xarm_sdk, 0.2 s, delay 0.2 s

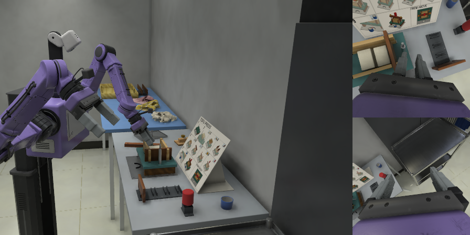R 471 -559 1246, 74 -5 -67, -10 -99 -4, 94. L 479 75 968, 58 -4 -81, -7 -100 -1, 25. Base. Camera 759 -1408 1526, -10 96 -27, 99 11 3
right.set_servo_cartesian([470.6, -558.5, 1245.7, -176.5, -48.0, -8.4])
right.set_gripper_position(850)
left.set_servo_cartesian([478.7, 74.9, 967.5, -179.5, -35.6, -4.5])
left.set_gripper_position(222)
base.move(0.0, 0.0, 0.0)

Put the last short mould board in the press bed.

right.set_servo_cartesian([470.9, -558.7, 1245.4, -176.5, -48.0, -8.4])
left.set_servo_cartesian([466.1, 17.9, 950.5, -179.9, -35.2, -24.9])
base.move(-0.2, 0.0, 0.0)
